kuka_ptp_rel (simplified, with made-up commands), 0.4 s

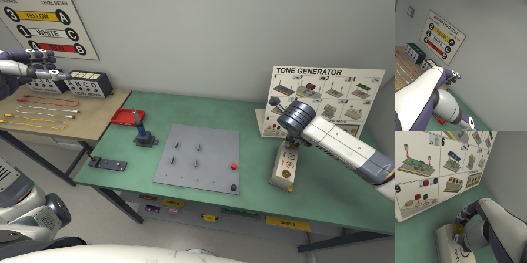R joints 54 44 -62 106 29 -110 104, 551 -287 931, 0 -1 -100, 51 -86 1, 19, tips 15 29 124, 25 62 126, 7 65 126, -10 43 56, -22 42 51. L joints 17 33 46 140 53 -94 77, 443 400 1247, 76 -56 -33, -61 -79 -6, 96, tips 15 12 123, 21 -106 124, 4 -106 125, -13 -107 122, -28 -104 102. Torso joints 738. Base. Camera 127 12 1445, 64 10 -76, 15 -99 0

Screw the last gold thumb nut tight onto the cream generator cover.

R: PTP_REL {A1 -0.43, A2 5.14, A3 -1.15, A4 4.08, A5 0.44, A6 10.30, A7 -10.35}
R: GRIP(35.1)
R: SET_thumb({thumb_x -0.2, thumb_y -5.9, thumb_z 0.2})
R: SET_index({index_x -0.3, index_y 11.1, index_z -0.7})
R: SET_middle({middle_x -0.1, middle_y 5.9, middle_z -0.9})
R: SET_ring({ring_x 0.2, ring_y -3.0, ring_z 6.7})
R: SET_little({little_x 0.6, little_y -2.5, little_z 5.8})
L: PTP_REL {A1 -0.06, A2 -0.08, A3 -0.11, A4 0.10, A5 -0.12, A6 0.04, A7 0.02}
